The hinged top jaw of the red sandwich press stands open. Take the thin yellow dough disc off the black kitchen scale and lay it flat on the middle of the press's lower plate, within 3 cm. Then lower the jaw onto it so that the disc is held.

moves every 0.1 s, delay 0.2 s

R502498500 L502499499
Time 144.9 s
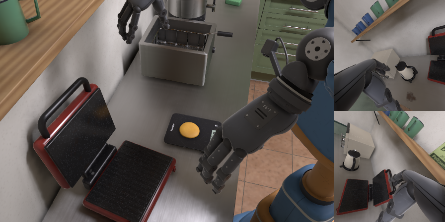C547 R491617426500600500413500451096t517487622i529606624m506607625r482607621e568539485 L533616323500600500587500549096t517513622i529394624m506393625r482393621e602578272

hold
Rr501490501
Rr504458495
Rr505437468
Rr504448448
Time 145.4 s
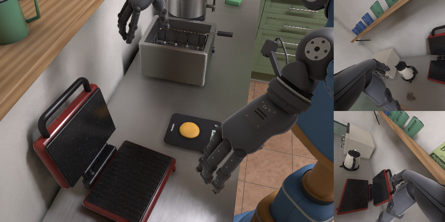C547 R491617427500600500413500451096t517487622i529606624m506607625r485578620e568540485 L533616323500600500587500549096t517513622i529394624m506393625r482393621e602578272

Rr501476454
Rr500496476 L502498500
Rr500500492
hold
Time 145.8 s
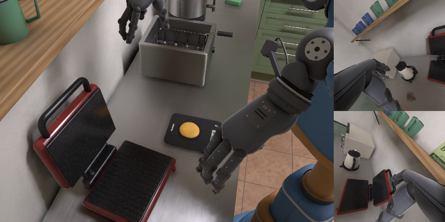C547 R491617426500600500413500451096t517487622i529606624m506607625r487540570e568540485 L533616323500600500587500549096t517513622i529394624m506393625r482393621e602578272

R505506501500502500500
R510517503500506500500
R513524505500510500500e497483482
R515526506500512500500e495495492
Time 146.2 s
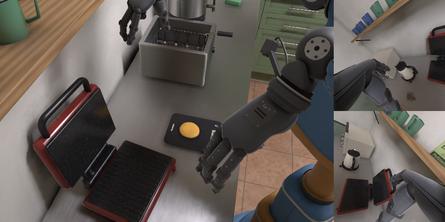C547 R493621427501600500411500454096t517487622i529606623m506607625r487540567e568537482 L533616323500600500587500549096t517513622i529394624m506393625r482393621e602578272

R516527506500513500500e493515510
R515529507500515500500e492530521
R514529508500517501500e491536522 L502499501
R513527507500517501500
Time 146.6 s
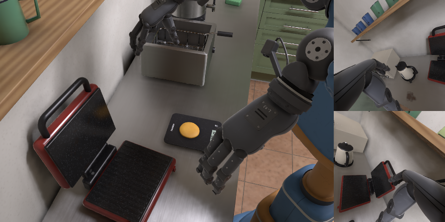C547 R499634430501600500404501473096t517487622i529606623m506607625r487540567e566541485 L533616323500600500587500549096t517513622i529394624m506393625r482393621e602578272

R513525505500517501500
R514525504501517500500
R514525505501517500500
R513524505500518500500
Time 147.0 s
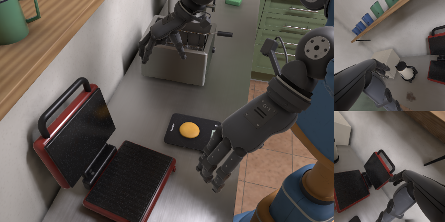C547 R504646433500600500400500499096t517487622i529606623m506607625r487540567e562556492 L533616323500600500587500549096t517513622i529394624m506393625r482393621e602578272

R513524506500517500500
R513524506500517500500
R513524506500517500500
R513524506500517500500
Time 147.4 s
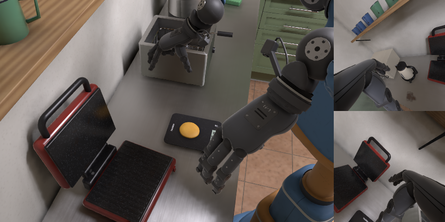C547 R509658436500600500403500526096t517487622i529606623m506607625r487540567e558573495 L533616323500600500587500549096t517513622i529394624m506393625r482393621e602578272

R513525506501517500500
R513526506501517500500
R514526506500517500500
R514527506500517500500
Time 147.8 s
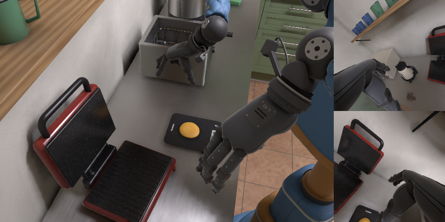C547 R514670438500600500413500550096t517487622i529606623m506607625r487540567e560597497 L533616323500600500587500549096t517513622i529394624m506393625r482393621e602578272

R515529506501517501500
R516532507501517501500
R517533508500516500500
R516532507500513500500
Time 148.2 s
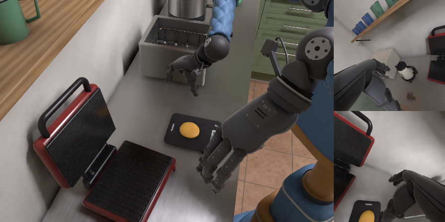C547 R520683441500600500430500571096t517487622i529606623m506607625r487540567e565616495 L533616323500600500587500549096t517513622i529394624m506393625r482393621e602578272

R515530507500510500500
R514526506500506500500
R512522505
R509517504
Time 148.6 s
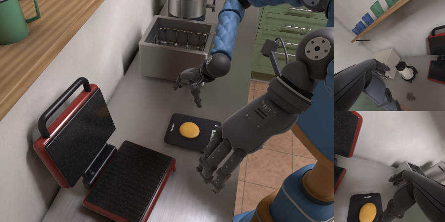C547 R526697445500600500442500581096t517487622i529606623m506607625r487540567e570626493 L533616323500600500587500549096t517513622i529394624m506393625r482393621e602578272

R507512502
R505506501
hold
hold
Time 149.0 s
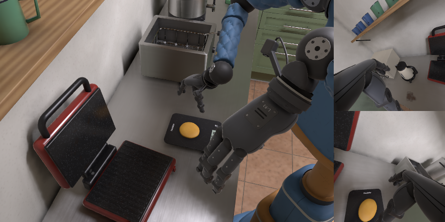C547 R528703446500600500442500581096t517487622i529606623m506607625r487540567e573628492 L533616323500600500587500549096t517513622i529394624m506393625r482393621e602578272

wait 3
R503497499
hold
hold
R501498500
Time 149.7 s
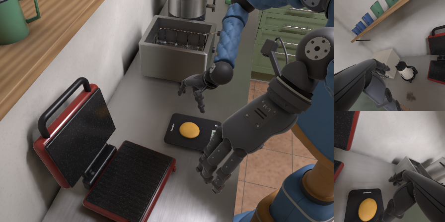C547 R529703446500600500442500581096t517487622i529606623m506607625r487540567e573628493 L533616323500600500587500549096t517513622i529394624m506393625r482393621e602578272

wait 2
R502502499e506509499 L502503500e500500500
R502509499e514523498 L502510500e501502500
R502517500e518533497 L503517499e502508500
R502523500e520539495 L502522499e502513500
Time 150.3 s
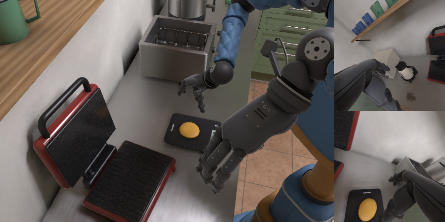C547 R529705446500600500442500581096t517487622i529606623m506607625r487540567e576632492 L533618323500600500587500549096t517513622i529394624m506393625r482393621e602578272

R501525500e521541493 L502525499e501516500
R501521500e518537494 L502521499e501516500
R501519499e516534494 L502519499e500517500
R502519499e516533493 L502518499e500516500
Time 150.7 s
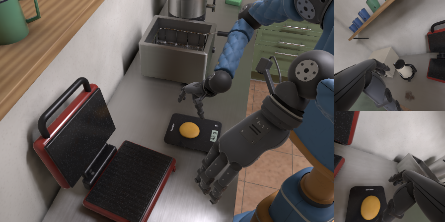C547 R529715446500600500442500581096t517487622i529606623m506607625r487540567e584649490 L533628323500600500587500549096t517513622i529394624m506393625r482393621e603585272

R502518500e517533492 L502518500e500515500
R502517500e520535489 L502518500e500515501
R502516499e522537486 L502516500e500514501
R501511499e523538484 L502510499e501512501
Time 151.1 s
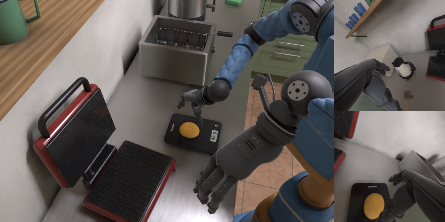C547 R529725446500600500442500581096t517487622i529606623m506607625r487540567e592664486 L533638323500600500587500549096t517513622i529394624m506393625r482393621e603592272

Re521528483 L502503499e501505501
R502499500
hold
hold
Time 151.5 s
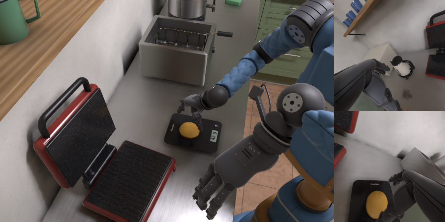C547 R529728446500600500442500581096t517487622i529606623m506607625r487540567e600675480 L533640323500600500587500549096t517513622i529394623m506393625r482393621e603594272

hold
R501511500
R501522500
R502526500
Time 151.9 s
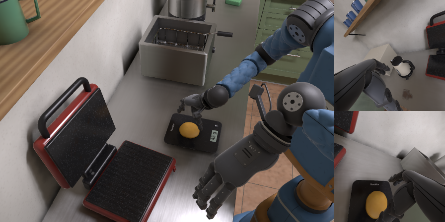C547 R529728446500600500442500581096t517487622i529606623m506607625r487540567e601675480 L533641323500600500587500549096t517513622i529394624m506393625r482393621e603594272

R502524500t500503501i500498501m500497500
R501520500i500499500m500499500
R501516500t500506502i500497501m500497501r500500497
R501511500t500504501i500497501m500496500r500501500
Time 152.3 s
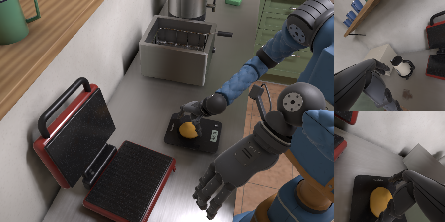C547 R529741446500600500442500581096t517489622i529604624m506605625r487540567e602678477 L533641323500600500587500549096t517513622i529394624m506393625r482393621e603594272

R501507500t500505501i499493501
Rt500505500m500496499r500500501
R502500499t500505500m500495500
Ri500497499m500494500
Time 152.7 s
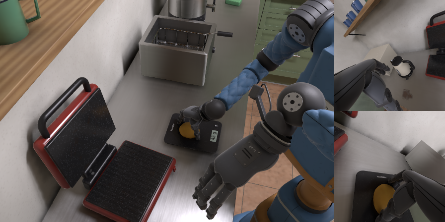C547 R529745446500600500442500581089t517494624i528599625m506602624r487541567e602679476 L533641323500600500587500549096t517513622i529394623m506393625r482393621e603594272

Rt500504500i500496500m500494501
Rt500504500i500496500m500494501
Rt499500500i500499500m500494501
R501500498t500499500
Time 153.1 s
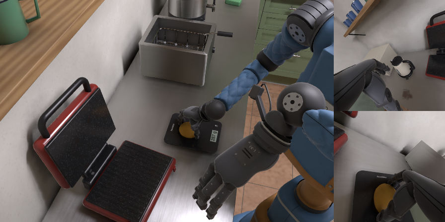C547 R529745446500600501442499581081t517499624i528595625m506599624r487540566e602679476 L533641323500600500587500549096t517513622i529394623m506393625r482393621e603594272

R496500496m500495500
R490500493m500495500
R483500490t500501500i500499500m500499500
R478500488t500506501i500497501m500499501r500500499e479506488
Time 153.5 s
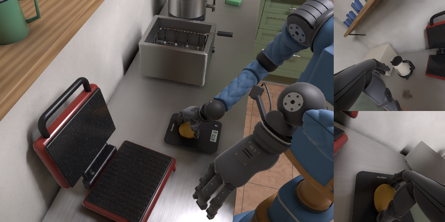C547 R527745446500600501442499581080t517497623i528594625m506595624r487540566e600680474 L534641323500600500587500549096t517513622i529394624m506393625r482393621e603594272

R476500487t500509501i500496500m500498500r500500497
R476500487
R479500488i500497500m500497500r500500497
R482500490r500500497 L502499500
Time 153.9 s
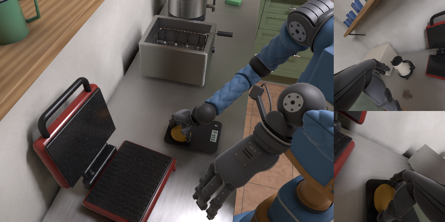C547 R517745441500600501442499582078t516499624i528593625m506595624r487540565e591682468 L533641323500600500587500549096t517513622i529394623m506393625r482393621e603594272

R485500491m500496501
R487499493i500496501m500497501r500500497
R490500495
R494499496t501504500i500498500
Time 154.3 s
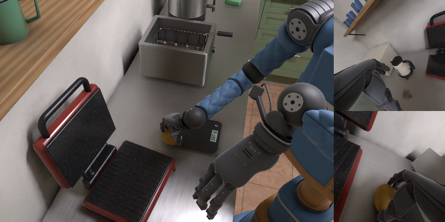C547 R509745436500600500442500581077t516500624i528593625m506595624r487540561e585684463 L533641323500600500587500549096t517513622i529394623m506393625r482393621e603594272

R498499497t500502500i500499500m500499500r500500501
Rt500499500i500501500m500501500
Rt500499500i500502500m500502500
Rt500498500i500503500m500502500
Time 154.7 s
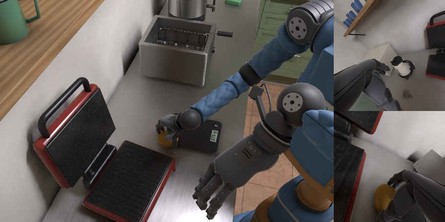C547 R506745435500600500442500581078t516499623i528593625m506595625r487540560e584684461 L533641323500600500587500549096t517513622i529394623m506393625r482393621e603594272

Rt500498501i500503500m500503500
Rt500495500i501506500m500505500r500500501
Rm500504500r500500503
Rr500500504
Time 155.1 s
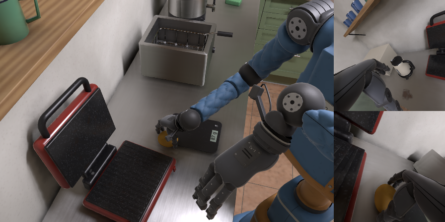C547 R506745435500600500442500581084t516496624i528596625m506598625r487540561e584684461 L533641323500600500587500549096t517513622i529394624m506393625r482393621e603594272

Rr500500504
Rr500500503
R501500500t501500500
R501502500
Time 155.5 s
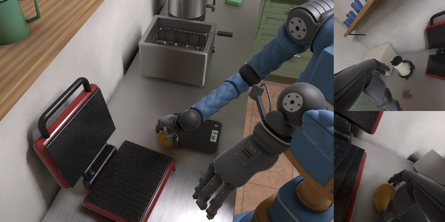C547 R506745435500600500442500581091t516493623i529601625m506601625r487540566e584684461 L533641323500600500587500549096t517513622i529394623m506393625r482393621e603594272

R502502500
R502501500
hold
R501499499
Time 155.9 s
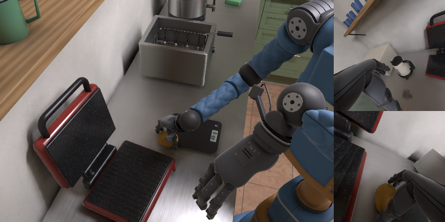C547 R506746435500600500442500581091t517493624i529601625m506601625r487540566e584684461 L533641323500600500587500549096t517513622i529394623m506393625r482393621e603594272

Rt500503500i500497500m500497500
Rt500506500i500495500m500495500
Rm500495500
Rt500505500i500496500m500495500
Rt499500500i500496500m500499500
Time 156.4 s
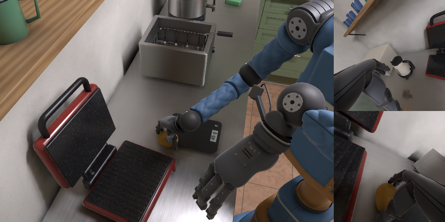C547 R506747435500600500442500581083t517498624i528597625m506597625r487540566e584684461 L533641323500600500587500549096t517513622i529394623m506393625r482393621e603594272

Ri500496500
Rt500503500i500501500m500499500
Rt501509501i500500501m500497500r500500499
R501497500t501510501i500499500m500496500r500500497
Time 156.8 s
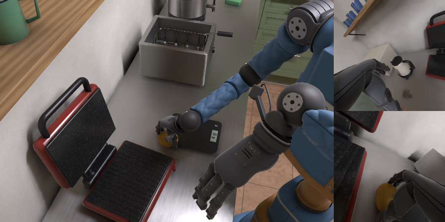C547 R506747435500600500442500581080t516497623i528593625m506596625r487540566e584684461 L533641323500600500587500549096t517513622i529394624m506393625r482393621e603594272

R501493500t501507501i500496500
R502488500r500500497
R502482500r500500497e496496506
R501478500
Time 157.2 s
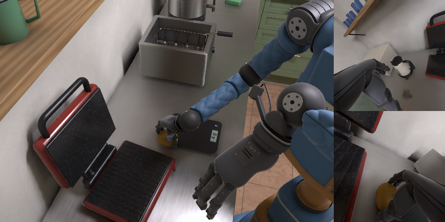C547 R506744435500600500442500581077t517501624i528593625m506595625r487540563e584684461 L533641323500600500587500549096t517513622i529394624m506393625r482393621e603594272

R501476499t500506500r500500497
R502477499
R502479500
R502483500r500501499
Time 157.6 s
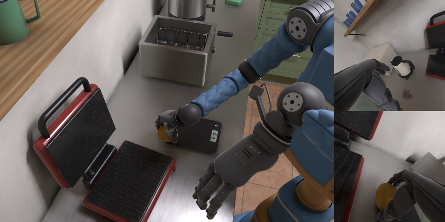C547 R506736435500600500442500581077t517501624i528593625m506595625r487540560e583682464 L533641323500600500587500549096t517513622i529394623m506393625r482393621e603594272

R501490500
hold
Rr500501499
hold
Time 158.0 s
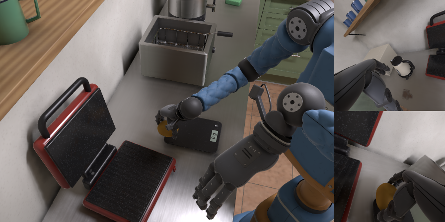C547 R506731435500600500442500581076t517501623i528593625m506595625r487541559e582682465 L533641323500600500587500549096t517513622i529394624m506393625r482393621e603594272

R501498498
R496496491500499500500
R490494482500497500500
R484493473500495500500
